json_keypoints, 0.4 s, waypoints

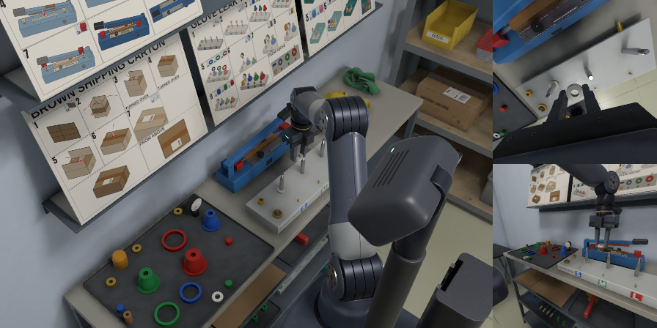R 455 -328 994, 0 1 -100, -22 -97 -1, 31. Base. Camera -157 665 2114, 45 -54 -71, -77 -64 0
{"arm": {"points": [455.3, -329.6, 1113.9, 460.9, -303.7, 994.2, 449.6, -353.1, 993.7]}, "base": [0.0, 0.0, 0.000]}

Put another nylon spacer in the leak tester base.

{"arm": {"points": [456.3, -367.4, 1106.3, 456.7, -346.6, 986.4, 454.6, -387.5, 986.3]}}
